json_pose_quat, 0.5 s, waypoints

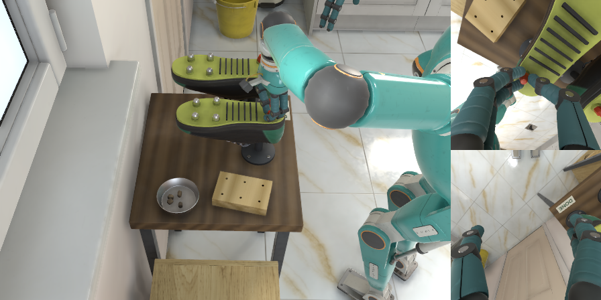R 420 -16 260, 0 0 -100, 0 100 0, 126, tips 0 -75 146, 12 74 147, -12 74 147. L 386 335 175, 0 0 -100, 93 -37 0, 3, tips 0 11 145, 12 -9 146, -12 -10 146. Base. Camera -38 994 971, 41 -48 -77, -76 -65 1
{"right": {"position": [0.420, -0.016, 0.260], "rotation": [0.002, 0.000, -1.000, 0.000], "gripper": 0.126, "thumb": [0.000, -0.075, 0.146], "index": [0.012, 0.074, 0.147], "middle": [-0.012, 0.074, 0.147]}, "left": {"position": [0.386, 0.335, 0.175], "rotation": [0.001, -0.827, -0.562, 0.002], "gripper": 0.003, "thumb": [0.000, 0.011, 0.145], "index": [0.012, -0.009, 0.146], "middle": [-0.012, -0.010, 0.146]}, "base": [0.000, 0.000, 0.000]}

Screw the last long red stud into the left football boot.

{"right": {"position": [0.419, -0.016, 0.259], "rotation": [0.000, -0.001, -1.000, 0.000]}, "left": {"position": [0.385, 0.334, 0.175], "rotation": [-0.001, -0.999, -0.041, 0.001], "gripper": 0.000, "thumb": [0.000, -0.002, 0.139], "index": [0.012, 0.001, 0.142], "middle": [-0.012, 0.001, 0.141]}, "base": [-0.001, 0.000, 0.000]}
